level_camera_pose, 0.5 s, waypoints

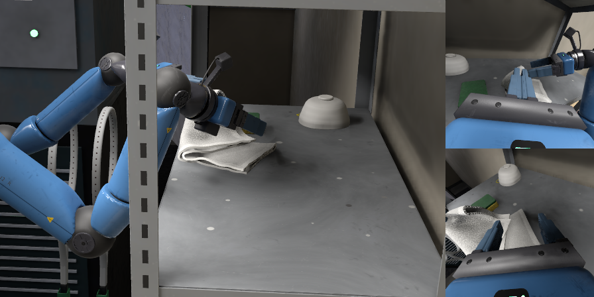R 49 431 1333, 60 47 65, 73 0 -68, 75. L -43 391 1456, 86 1 -51, -51 0 -86, 4. Camera 1885, 1 34 94, 100 -2 0
R512608583560547565573500432075 L489598614586501449449500414004

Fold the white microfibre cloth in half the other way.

R512616601558552563574500432033 L489598614586501449449500414000
